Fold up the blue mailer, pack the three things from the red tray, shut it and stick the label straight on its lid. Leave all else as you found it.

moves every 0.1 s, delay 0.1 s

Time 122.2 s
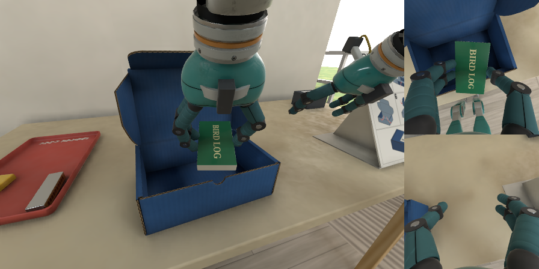C526 R565528342491572569599500513091t500446646i512554646m488553647e629484256 L505531313500588547600501499053t500534645i512465647m488464647e432474277 E489526

L506537525493494499500
L500539518489495499500
L498538513488497499500
L498535509488498499500
L498530506489499499500
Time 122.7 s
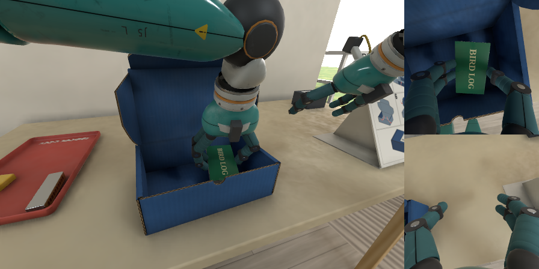C526 R565528342491572569599500513091t500446646i512554646m488553647e629484256 L507551322497596529600501507053t500534645i512465647m488464647e441484276 E489526

L499521504492499499500
L499513503495498499500
hold
hold
hold
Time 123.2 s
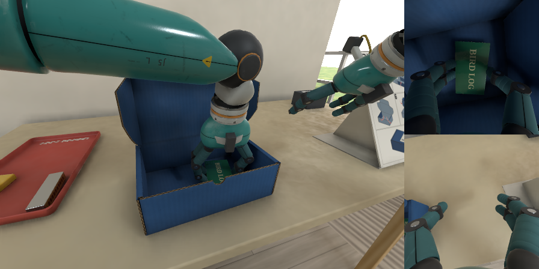C526 R565528342491572569599500513091t500446646i512554646m488553647e629484256 L506557323497598521600501509053t500534645i512465647m488464646e444487275 E489526

L500502500500500500500
hold
hold
L500500500500500500500
hold
hold
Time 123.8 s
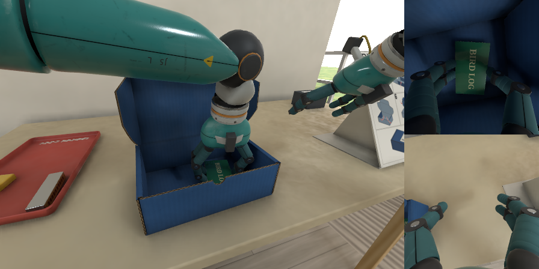C526 R565528342491572569599500513091t500446646i512554646m488553647e629484256 L506557323497598520600502509053t500534645i512465647m488464646e445487275 E489526

hold
Lt500492499i500509499m500503500
Lt500499500i500502500m500501500
Lt500501500i500499500m500499500
Lt500502500i500497500m500497500
Lt500503500i500496500m500496500
Lt500507500i500494500m500493500
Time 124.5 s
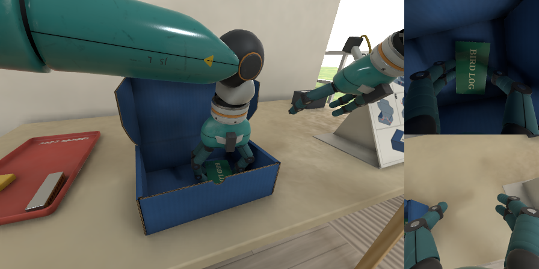C526 R565528342491572569599500513091t500446646i512554646m488553647e629484256 L506557323497598520600501509057t500537646i512463647m488463646e444487275 E489526

Lm500492500
Lm500492500
hold
Lm500499500
L500494497502501500500m500502500
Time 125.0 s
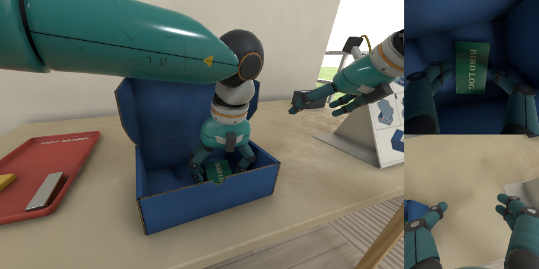C526 R565528342491572569599500513091t500446646i512554646m488553647e629484256 L506557323497598521600501509071t500543646i512458647m488454646e444487275 E489526

L501477491507502500500
L500460483511503500500m500503500
L498450475511506500500
L489451471508507500500
L473458469503506500500
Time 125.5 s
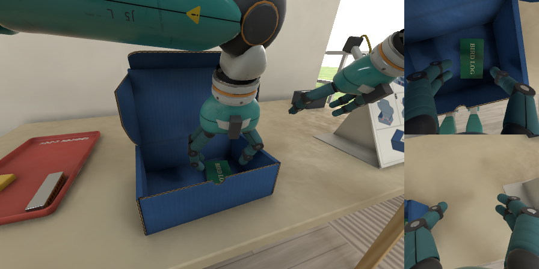C526 R565528342491572569599500513091t500446646i512554646m488553647e629484256 L506539315499594535600500502069t500544646i512457647m488457646e432476277 E489526

L457470468497503500500
L445483470491500500500
L438492473488499501500
L436496475487498501500
L436498477488497500500
